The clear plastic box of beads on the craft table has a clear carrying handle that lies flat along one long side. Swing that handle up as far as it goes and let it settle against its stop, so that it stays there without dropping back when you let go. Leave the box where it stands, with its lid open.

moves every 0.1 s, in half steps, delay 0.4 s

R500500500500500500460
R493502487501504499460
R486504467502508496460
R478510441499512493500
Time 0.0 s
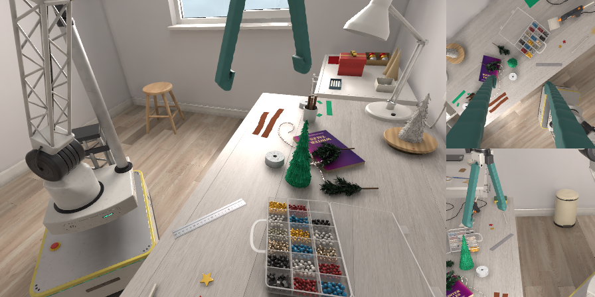C535 R523551396500600500408500462190e400472423

R472522420499516490460
R467536408499518490460
R467546408499518490460
R470554417499518490460
R471560418499520490460
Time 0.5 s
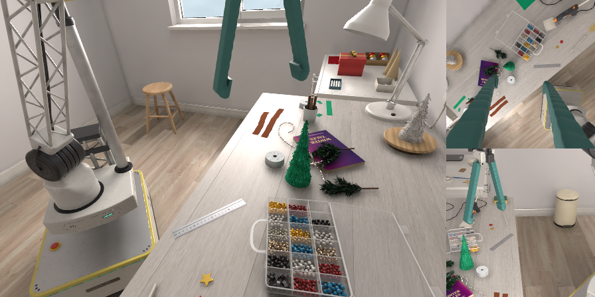C535 R520553387503600501405503468171e396470421

R471562421498520491460
R474566424498518491460
R478572428498518491460
R479576430498520491460
R482578433498520491460
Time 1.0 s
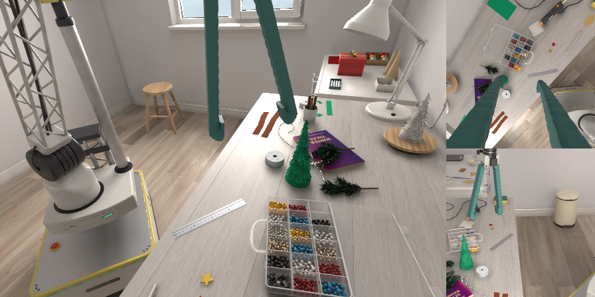C535 R512567363513599501402513486126e383466415

R484582436498518491460
R488584443498518491460
R492582453498518491460
R499572466498516491460
R502558476497512494460
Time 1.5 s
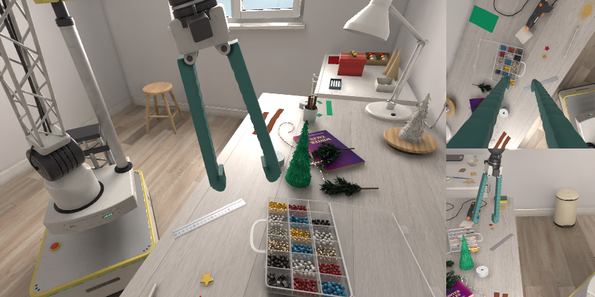C535 R507588344521598499402521503081e376464410

R503540489497506497466
R504524496
R501510499
hold
R500500500
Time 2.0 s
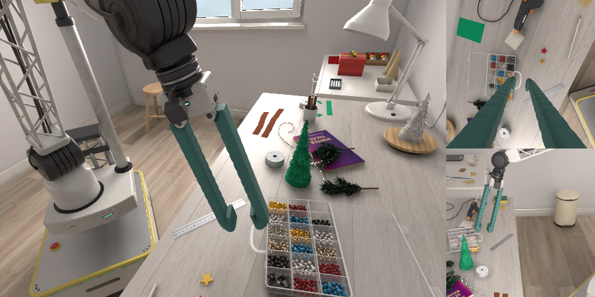C535 R506606334527596496405527516041e376465406

hold
hold
R500502500
R506514500500502500500
R508528500
R510536499
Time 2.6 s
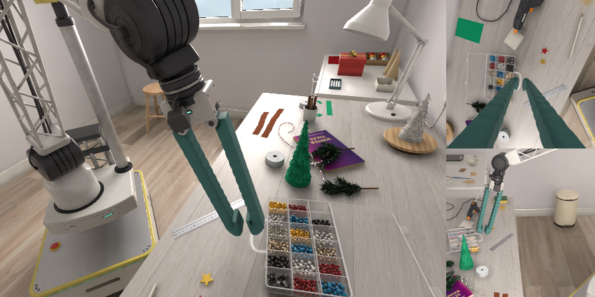C535 R506609333527596495405528516016e376465405

R509534498
R509526498
R504518499
hold
R500502500
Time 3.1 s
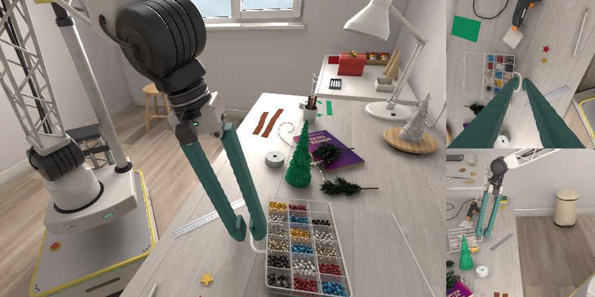C535 R508615333527596495405527517016e379466404

hold
R500500500500500500491
hold
hold
hold
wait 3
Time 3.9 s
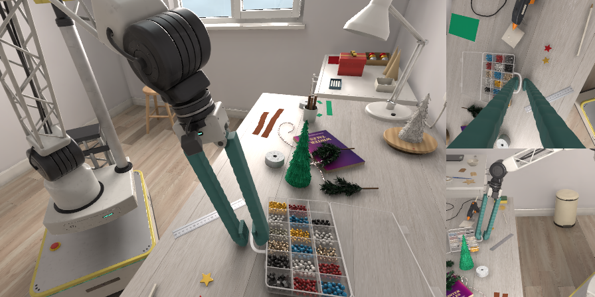C535 R509619333527596495405527517016e381467403

hold
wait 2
R500494500
R500486500
R500480500
R501478499
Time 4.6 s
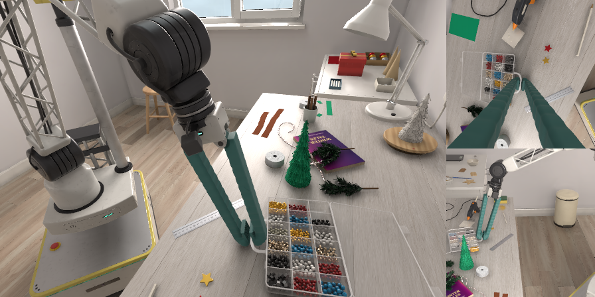C535 R509619333527596495405527517005e381467403

R506476497
R510476499
R513480499
R513484496
R513488496
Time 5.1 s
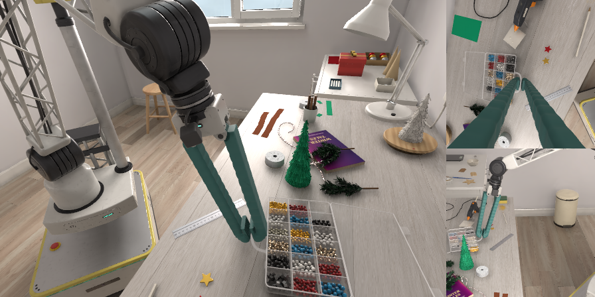C535 R509614333527596495405527517004e380467404

R510492499
R506494500
hold
R500496500
hold
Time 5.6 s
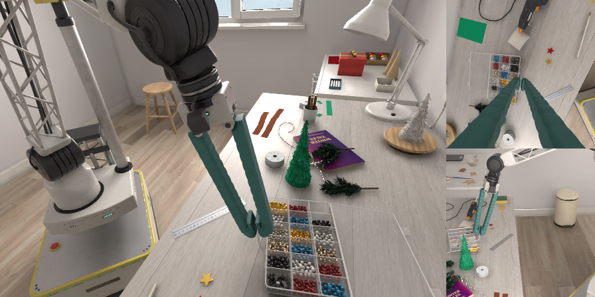C535 R513610332527596495405527517003e382467403

hold
hold
R499500499500500500510
hold
hold
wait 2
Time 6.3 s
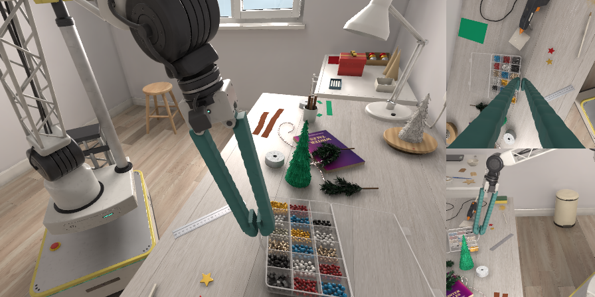C535 R513609332527596495405527517003e382467403

hold
R499492501
R494480503
R489460502500500500540
R483440502500500500540
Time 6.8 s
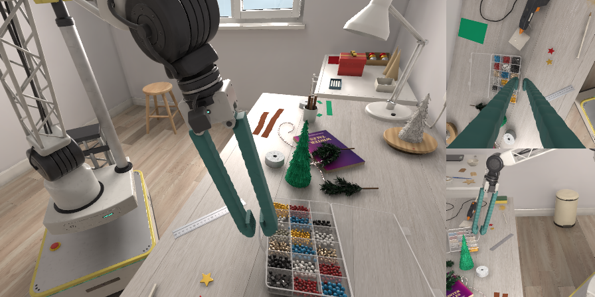C535 R513609332527596495405527517016e382467403

R479424503500500500540
R477418505500500500540
R479426503500500500540
R481440503500500500540
R489462502501500501540
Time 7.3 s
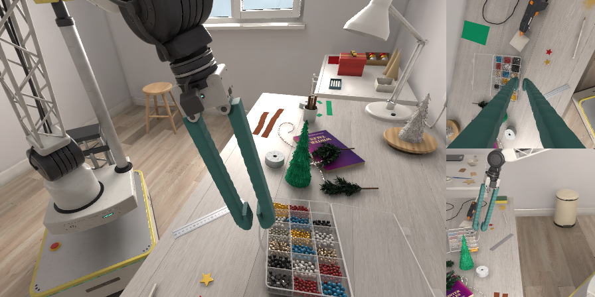C535 R512603333527596495405527517016e378466405

R496480501501500501535
R499492501
hold
R500498500
hold
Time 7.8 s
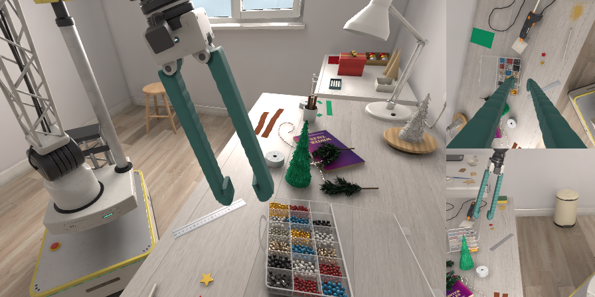C535 R506584334527596495405528517054e371463409

hold
hold
hold
hold
hold
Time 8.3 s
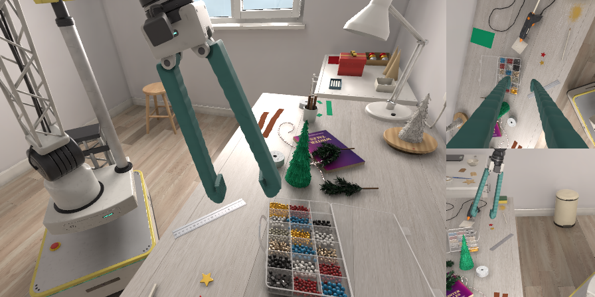C535 R506583334527596495405527517080e371463409

hold
hold
hold
hold
hold
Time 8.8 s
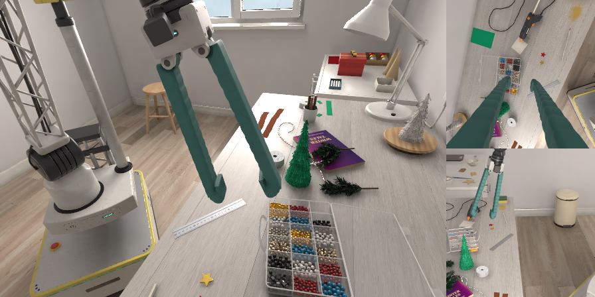C535 R506583334527596495405527517080e371463409

hold
hold
hold
hold
hold
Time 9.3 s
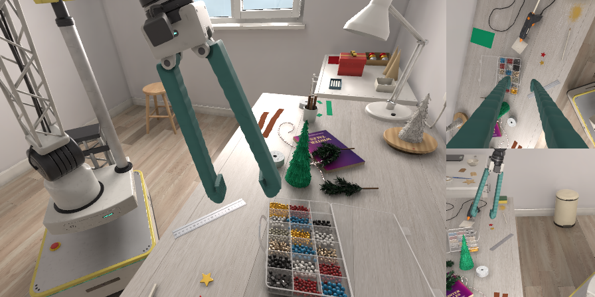C535 R506583334527596495405527517080e371463409

done
